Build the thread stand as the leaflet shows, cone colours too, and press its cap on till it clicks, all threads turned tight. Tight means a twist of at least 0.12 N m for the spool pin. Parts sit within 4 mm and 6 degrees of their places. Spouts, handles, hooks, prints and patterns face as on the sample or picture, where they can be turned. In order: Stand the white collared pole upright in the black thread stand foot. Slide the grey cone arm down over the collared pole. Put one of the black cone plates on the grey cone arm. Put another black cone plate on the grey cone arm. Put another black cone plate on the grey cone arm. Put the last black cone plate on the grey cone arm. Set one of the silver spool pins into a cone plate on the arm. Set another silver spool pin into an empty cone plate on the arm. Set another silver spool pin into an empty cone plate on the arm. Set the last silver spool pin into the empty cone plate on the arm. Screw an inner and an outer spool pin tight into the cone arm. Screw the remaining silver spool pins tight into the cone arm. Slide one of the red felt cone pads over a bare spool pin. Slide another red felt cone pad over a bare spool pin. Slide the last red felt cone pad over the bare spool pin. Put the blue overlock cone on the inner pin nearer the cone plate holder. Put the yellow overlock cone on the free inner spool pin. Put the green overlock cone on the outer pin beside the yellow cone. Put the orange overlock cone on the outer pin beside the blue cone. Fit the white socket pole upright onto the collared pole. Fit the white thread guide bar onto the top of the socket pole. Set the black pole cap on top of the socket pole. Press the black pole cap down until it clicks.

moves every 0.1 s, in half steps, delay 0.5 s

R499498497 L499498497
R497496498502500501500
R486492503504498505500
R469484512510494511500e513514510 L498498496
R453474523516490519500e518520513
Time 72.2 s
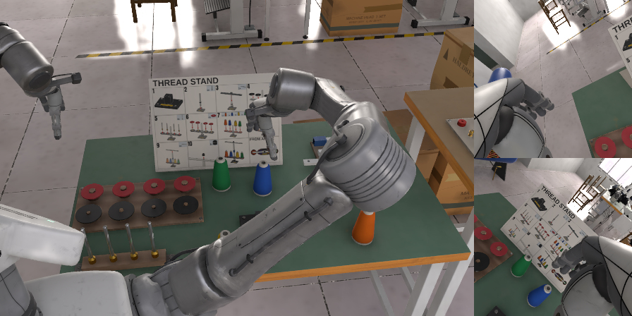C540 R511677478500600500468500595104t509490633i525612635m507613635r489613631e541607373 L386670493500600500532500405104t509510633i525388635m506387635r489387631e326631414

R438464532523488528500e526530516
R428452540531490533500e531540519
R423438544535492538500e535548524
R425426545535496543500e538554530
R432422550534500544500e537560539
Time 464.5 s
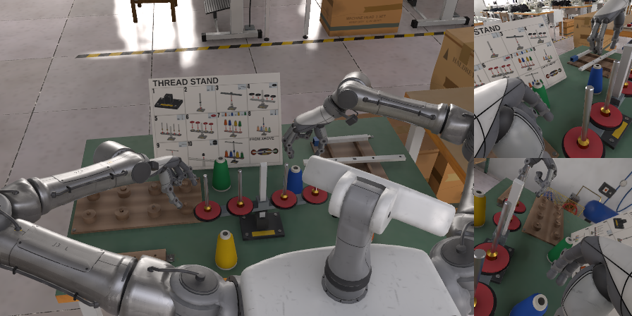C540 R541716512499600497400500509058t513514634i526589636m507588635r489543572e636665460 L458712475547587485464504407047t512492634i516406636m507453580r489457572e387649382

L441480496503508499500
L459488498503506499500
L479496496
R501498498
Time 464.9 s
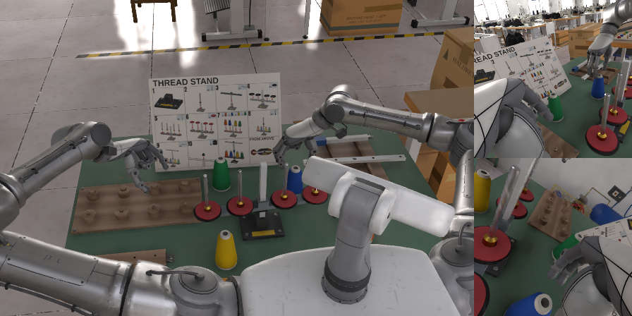C540 R538725513500600500400500506059t512513634i525589636m507589635r489543572e633671461 L440699474547587488457511411047t512492634i516406636m507453580r489457572e386647373

L501496498502500501500
hold
hold
hold
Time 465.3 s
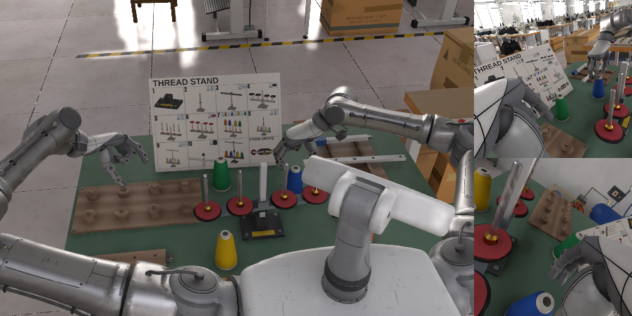C540 R538725513500600500400500506059t512513634i525589636m507589635r489543572e634671461 L430696474547587488453514413047t512492634i516406636m507453580r489457572e386647372

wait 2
R504498498 L506498499
R506498499
L504496498
hold
R501498498
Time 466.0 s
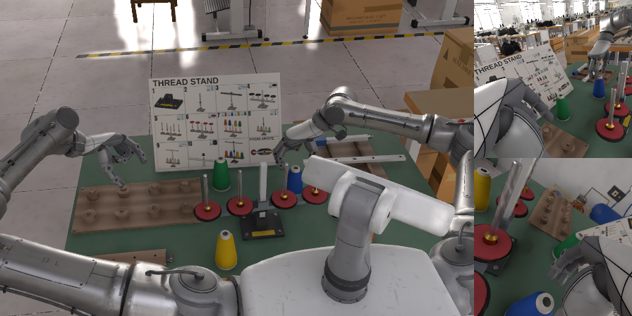C540 R538725513500600500400500506059t512513634i525589636m507589635r489543572e634671461 L430696474547587489453514413047t512492634i516406636m507453580r489457572e386647372

R501500498t500503500i500499500m500498500
R501514498t500505500
R501528498t501516499i500493500m500493499r500500498
R501536498t500501500i500498500m500498500r501500500
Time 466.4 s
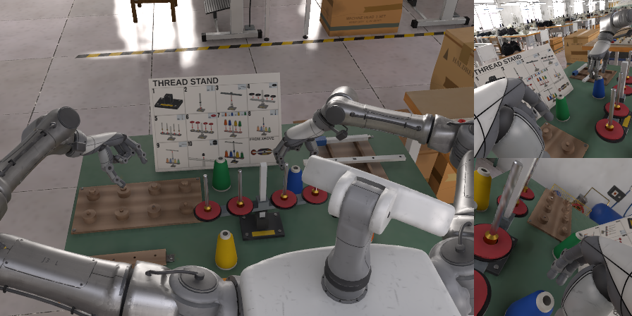C540 R539725513500600500400500506059t512513634i525589636m507589635r489543572e634671461 L431696474547587489453514413047t512492634i516406636m507453580r489457572e386647372

R501536498r500500501
R501530498r500500501
R501522498m500501500
hold
Rt500499500
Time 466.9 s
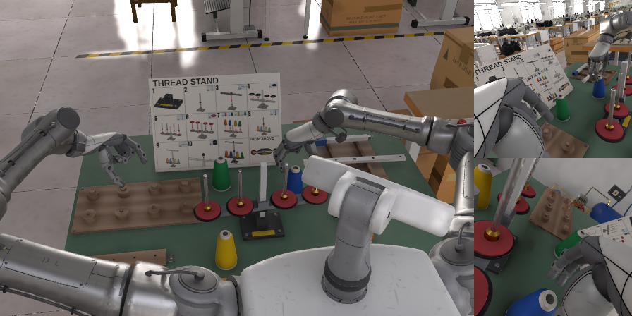C540 R539730513500600500400500506045t514523634i525585636m507584635r489543570e633674461 L431696474547587489453514413047t512492634i516406636m507453580r489457572e386647372

hold
hold
Rt500502500i500498500m500499500
Rt501505500i500495500m500495500
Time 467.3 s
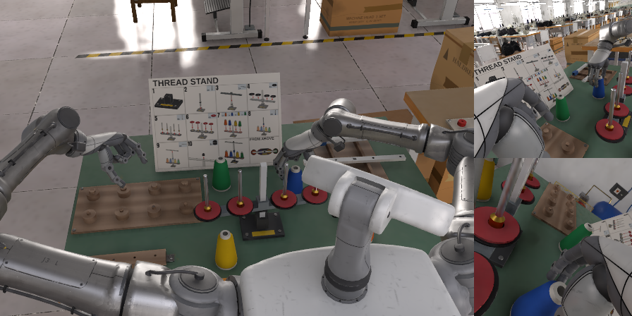C540 R538736513500600500400500506052t513517634i525586636m507585635r489543572e633677461 L431696474547587489453514413047t512492634i516406636m507453580r489457572e386647372

Ri500495500
Rt501504500i500495500m500495500
Rt501504500i500494500m500495500
Ri500494500m500495500
Rt501503500i500494500m500495500
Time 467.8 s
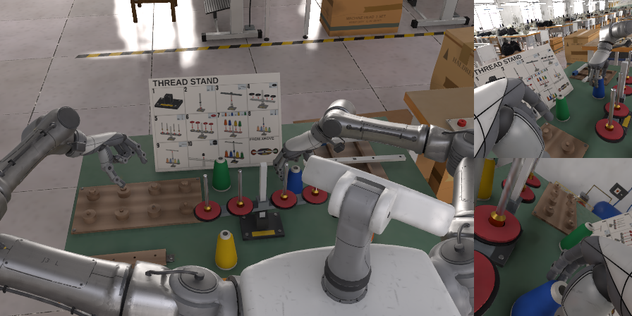C540 R538736513500600500400500506049t513518634i525584636m507584635r489543572e633677461 L431696474547587489453514413047t512492634i516406636m507453580r489457572e386647372

Rt500499500i500499500m500495500
Rt500507499i500496499m500498499r500500499
Rt501515497i499493498m500496498r500500497
R502496497t502522495i499491497m499493497r500500497
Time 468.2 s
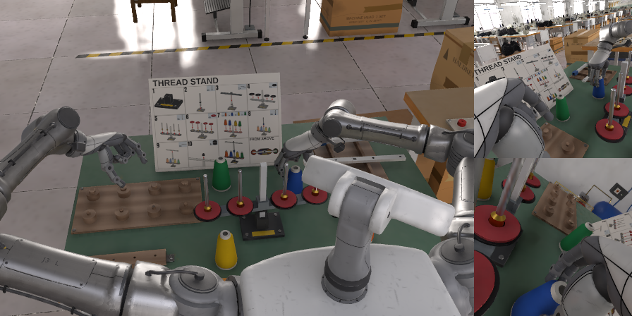C540 R538736513500600500400500506038t514522634i525577636m507577635r489543572e633677461 L431696474547587489453514413047t512492634i516406636m507453580r489457572e386647372

R502476497t502520495r500500497e496486502
R496450495t501520495i499489497m500491497r500500497e495466504
R482424484501506498500t501519496i499489498r500500497e492454505
R466412472501512498500t501519496r500500497
R448402466503518499500t501519496r500501497
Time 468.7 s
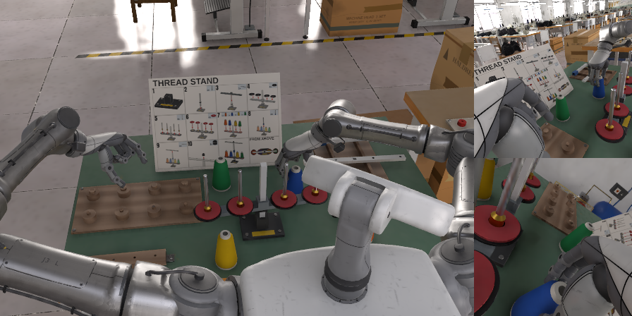C540 R538736513500600500400500506035t514524634i526575635m507575635r489544569e633676461 L431696474547587489453514413047t512492634i516406636m507453580r489457572e386647372

R439408462502520501500t501520495r500501497
R434410466503518502500t501520495r500501497
R432410470504518500500t501520495e457442509
R432410470504518500500t501520495r500501498
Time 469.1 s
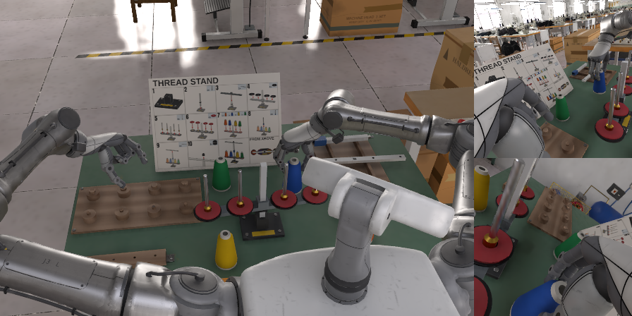C540 R534721510501600500401501511035t514524634i526575635m507575635r489544565e633667461 L431696474547587489453514413047t512492634i516406636m507453580r489457572e386647372

R433410468504516500500t501520495
R437410461503516502500t501520495r500502499
R443412451501516503500t501520495
R453422436499516502500t501520495
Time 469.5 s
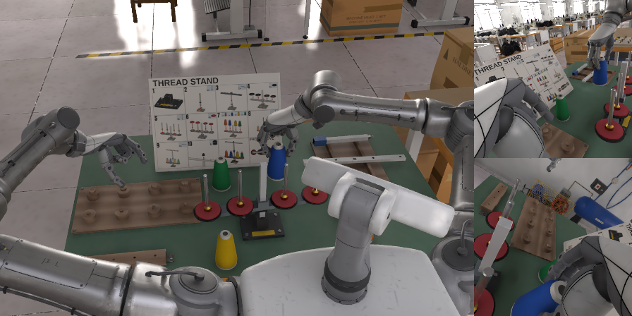C540 R520702503501600503403500525035t514524634i526575635m507575635r489545562e626655463 L431696474547587489453514413047t512492634i516406636m507453580r489457572e386647372

R461432426497514501500t501520495e466446491
R469452424496512502500t501520495e473454490
R478474432496512502500t501520495
R488504455496508502500t501520495
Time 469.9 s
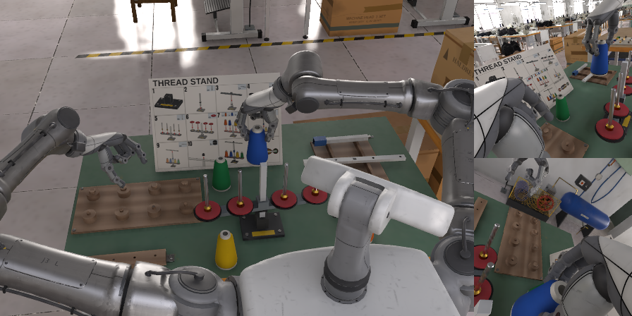C540 R506683495501600504407499537035t514524634i526575635m507575635r489547560e615643463 L431696474547587489453514413047t512492634i516406636m507453580r489457572e386647372

R496522476497504501500t501520495
R501520491t501520495
R502508497t502520495
Rt502520495
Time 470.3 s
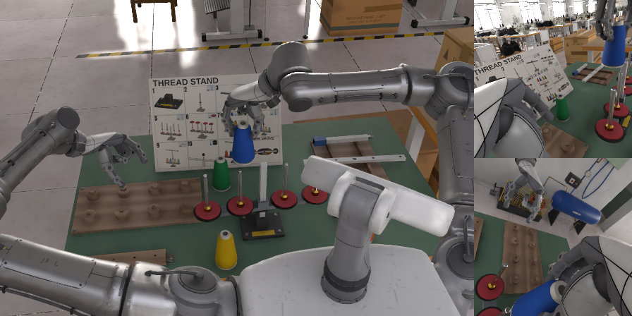C540 R499673480500600502411499546035t514524634i526575635m507575635r489547560e610633461 L431696474547587489453514413047t512492634i516406636m507453580r489457572e386647372

Rt502520495
Rt502520495
Rt502520495
R504502498t502520495
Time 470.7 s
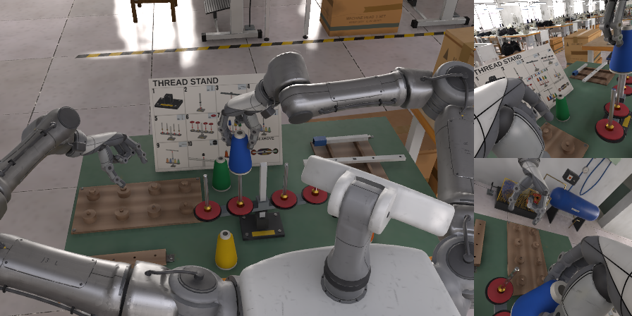C540 R498676477500600501412500548035t514524634i526575635m507575635r489547560e609634462 L431696474547587489453514413047t512492634i516406636m507453580r489457572e386647372

R502516497t502520495i498489497
R502532497t502520495
R501552498499500502500t502520495
R501566498t502520495
R503572499t502520495
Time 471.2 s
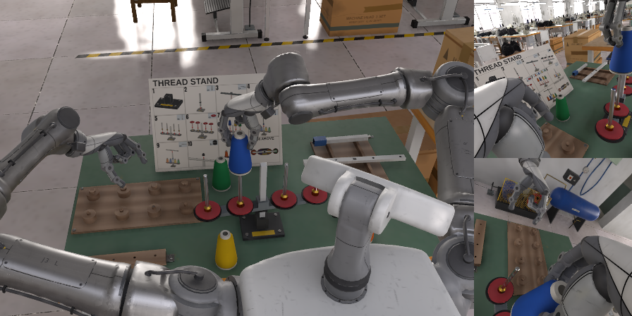C540 R498677477500600501412500548035t514524634i526575636m507575635r489547560e610635462 L431696474547587489453514413047t512492634i516406636m507453580r489457572e386647372

R503570499t502520495
R504564498t502520495e499540509
R504556498t502520495e500534507
R503544499t502520495
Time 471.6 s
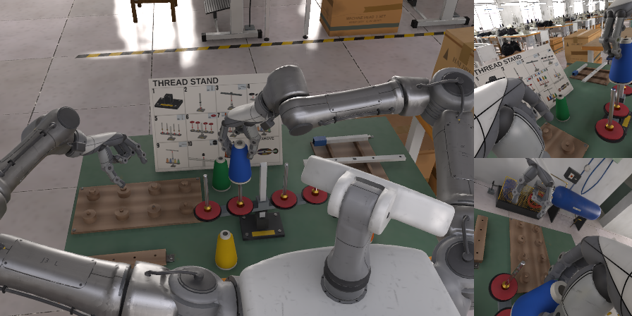C540 R497688476500600500412500548035t514524634i526575635m507575635r489547560e610641464 L431696474547587489453514413047t512492634i516406636m507453580r489457572e386647372

R501536498t502520495
R502528497t502520495
R504520498t502520495
R503510499t502520495
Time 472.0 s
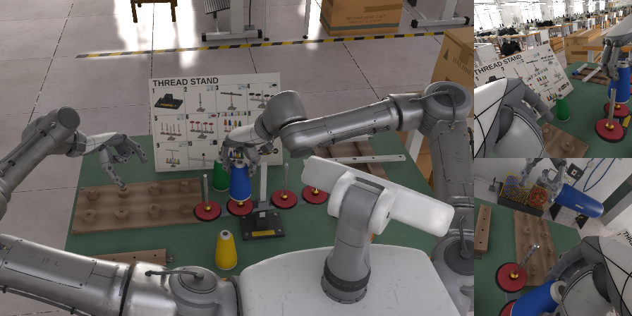C540 R498702477500600500412500548035t514524634i526575635m507575635r489547560e610650466 L431696474547587489453514413047t512492634i516406636m507453580r489457572e386647372

Rt502520495
Rt502520495
Rt502520495
Rt502520495
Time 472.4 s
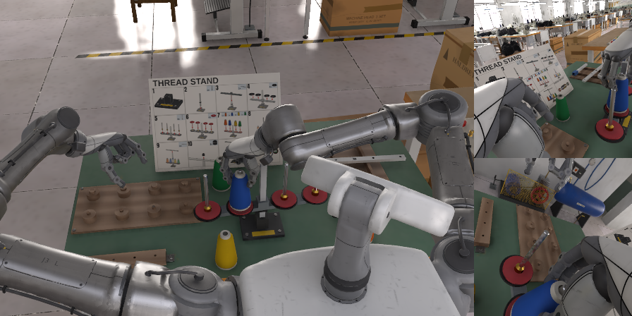C540 R498709477500600500412499548035t514524634i526575635m507575635r489547560e610655467 L431696474547587489453514413047t512492634i516406636m507453580r489457572e386647372

Rt502520495
Rt501515497i499492498m500493498
Rt500505499i500497499m500498499
Rt500499500i500501500m500501500
hold
Ri500501500m500501500
Rt500499500i500501500m500501500
Rt500497500i500503500m500503500
Rt499493500i500508500m500507500r500499503
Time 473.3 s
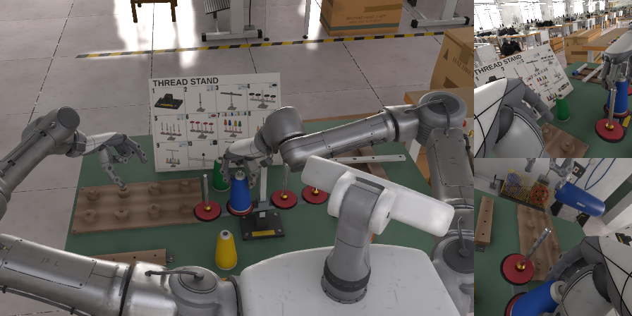C540 R498709477500600500412499548036t514523634i526575635m507576635r489547560e610656467 L431696474547587489453514413047t512492634i516406636m507453580r489457572e386647372

Rt499491500i499510500m500510500r500497506
Ri499509500m500508500r500497507
Rt500497500r500498507
Ri500502500
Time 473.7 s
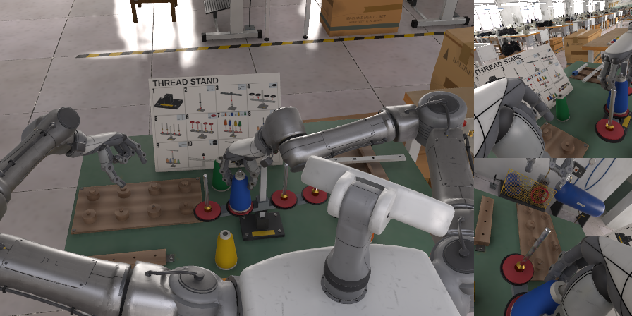C540 R498709477500600500412499548039t514522634i526577635m507578635r489547560e610656467 L431696474547587489453514413047t512492634i516406636m507453580r489457572e386647372

Rr500500503
hold
R502496497r500500501
R502484497
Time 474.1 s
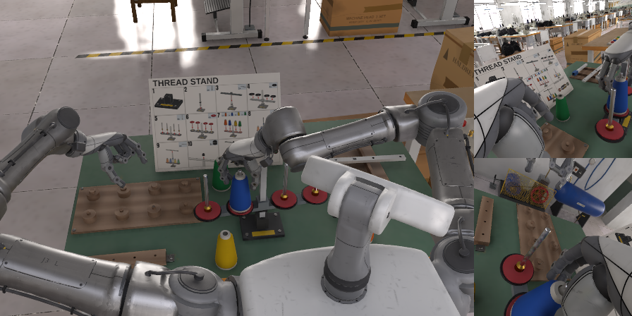C540 R498709477500600500412499548058t512513634i525588636m507588635r489544567e610656467 L431696474547587489453514413047t512492634i516406636m507453580r489457572e386647372

R503466499
R503450499
R500442493
R492450471500502500500
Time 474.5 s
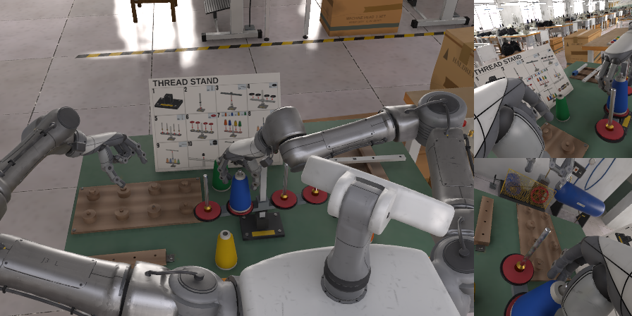C540 R498709477500600500412499548059t512513634i525589636m507588635r489543571e610655467 L431696474547587489453514413047t512492634i516406636m507453580r489457572e386647372

R483470447500504500500
R477516427500506500500e462498505
R472556419500508500500
R472576419500508500500
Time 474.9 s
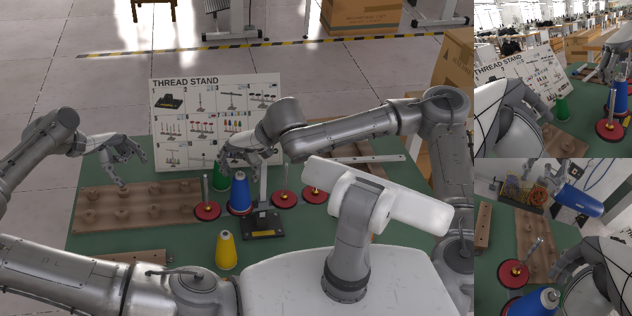C540 R498700476499600500412499548059t512513634i525589636m507588635r489543571e610649466 L431696474547587489453514413047t512492634i516406636m507453580r489457572e386647372

R477578427498506499500
R484574446498504499500
R490570463500504500500
R497560482
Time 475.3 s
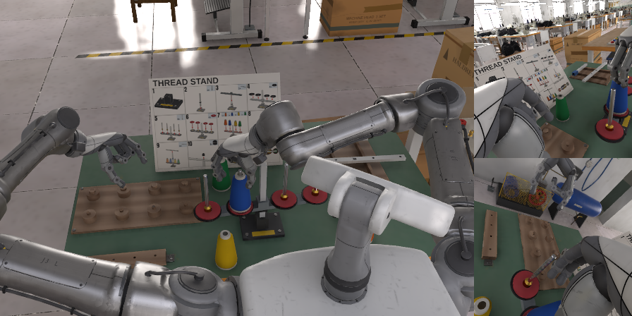C540 R493702463500600501414499552059t512513634i525589636m507588635r489543571e603649467 L431696474547587489453514413047t512492634i516406636m507453580r489457572e386647372

R500544493
R501524498
R503510499
hold
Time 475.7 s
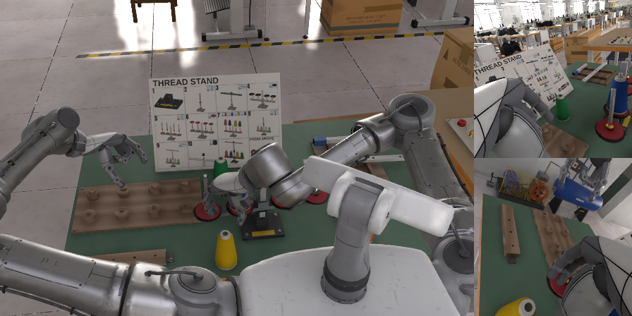C540 R488719451500600500417500555059t512513634i525589636m507588635r489543571e593661469 L431696474547587489453514413047t512492634i516406636m507453580r489457572e386647372

hold
hold
R501512498t500503500i500497500m500497500
R502528497t500505500i500498500m499498500e497520501
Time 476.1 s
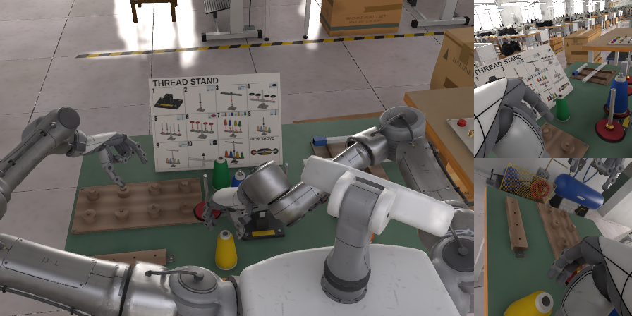C540 R488725450500600500417500555059t512513634i525589636m507588635r489543571e593667470 L431696474547587489453514413047t512492634i516406636m507453580r489457572e386647372

R502536497t500501500i500499500m500499500e500526500 Le500504507
R503536499t500503500i500498500m500499500e497528501
R503528499t500500501i500499500 Le500502507
R501520498t500500501
R501510498t500499500
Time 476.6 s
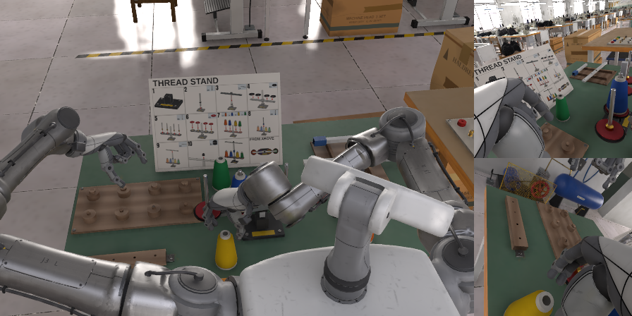C540 R488728450500600500417500555057t513514634i525587636m507587635r489543571e592669470 L431696474547587489453514413047t512492634i516406636m507453580r489457572e386647372

hold
hold
Rt500502500i500498500m500498500
Rt501505500i500495500m500495500
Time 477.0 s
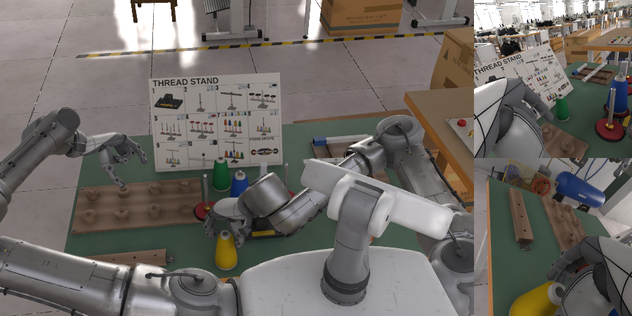C540 R488734450500600500417500555053t513516634i525586636m507586635r489543571e592674470 L431696474547587489453514413047t512492634i516406636m507453580r489457572e386647372

Ri500495500
Rt501505500i500495500m500495500
Rt501504500i500495500m500495500
Rt501504500i500494500m500495500
Rt501504500i500494500m500495500
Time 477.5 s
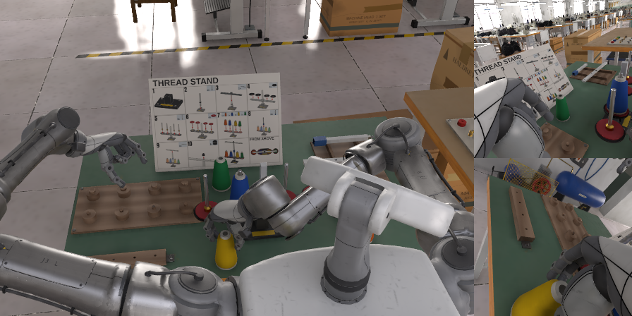C540 R488736450500600500417500555050t513518634i525584636m507583635r489543571e592674469 L431696474547587489453514413047t512492634i516406636m507453580r489457572e386647372

Rt500501500i500499500m500499500
Rt501508498i500497499m500497499r500500499
Rt501516496i499493498m500494498r500500497
R504494498t502521495i499490498m499491497
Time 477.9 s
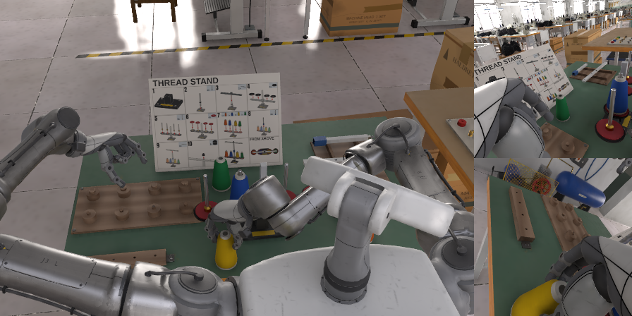C540 R488736450500600500417500555039t514523634i525577636m507578635r489543571e592674469 L431696474547587489453514413047t512492634i516406636m507453580r489457572e386647372

R503474499t501519496i499490498r500500497
R503448499t501520496i499489498m499490497r500500497
R507420504498500499500t501519495i499489497r500500497
R516398512498498496500t501520495m500490497r500500497
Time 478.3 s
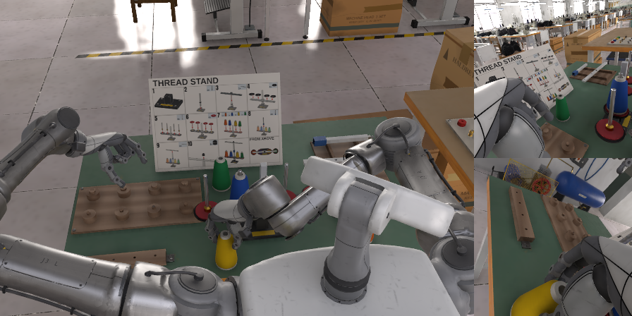C540 R488736450500600500417500555036t514524634i526576635m507577635r489543570e592674469 L431696474547587489453514413047t512492634i516406636m507453580r489457572e386647372

R529390522496498495500t501520495r500501497
R540392530494500494500t501520495r500501497e545402483
R552398534494500494500t501520495r500501497
R561402535494500494500t501520495r500501498
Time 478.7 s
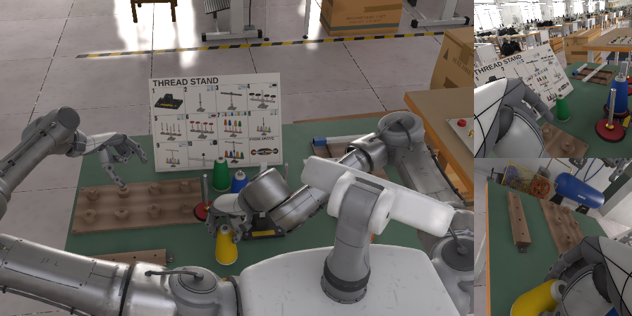C540 R489726451500600500417500555035t514525634i526576636m506576635r489543566e593667470 L431696474547587489453514413047t512492634i516406636m507453580r489457572e386647372

R572408532497502498500t501520495
R576410528499504502500t501520495r500502499
R580412531502506504500t501520495
R578416537504506505500t501520495
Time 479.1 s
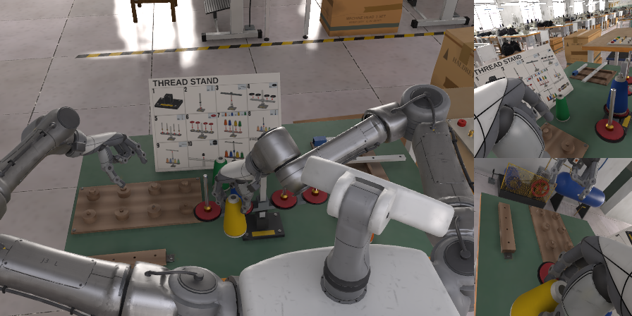C540 R497703457504600496416506554035t514525634i526576635m507576635r489545562e604647466 L431696474547587489453514413047t512492634i516406636m507453580r489457572e386647372

R571426549504508505500t501520495
R563440562505508503500t501520495
R551468567506508501500t501520495e536496480
R537494563506506499500t501520495
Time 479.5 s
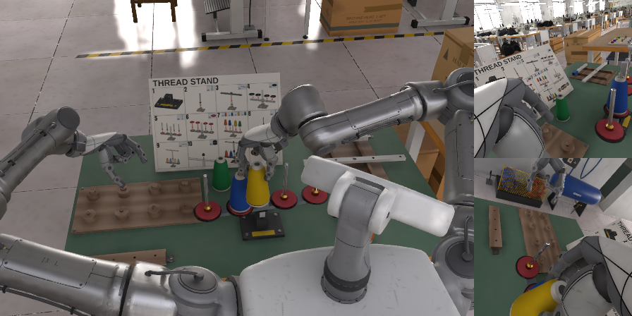C540 R512684464503600495418505556035t514525634i526576635m507576635r489547560e622636459 L431696474547587489453514413047t512492634i516406636m507453580r489457572e386647372

R521514541506504499500t501520495
R510528518t501520495
R505522503t501520495
R504510498t501520495
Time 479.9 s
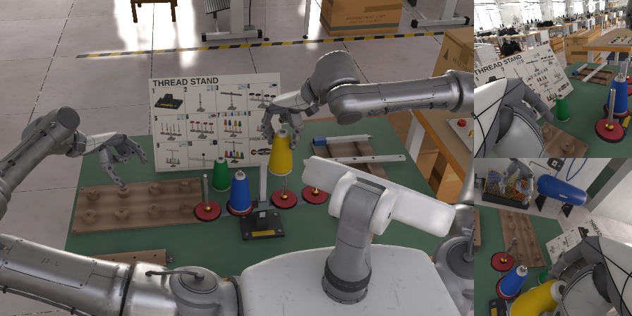C540 R525672476500600499421501561035t514525634i526576635m507576635r489547560e634633453 L431696474547587489453514413047t512492634i516406636m507453580r489457572e386647372

R502500497t501520495
Rt501520495
Rt501520495i498489498
Rt501520495
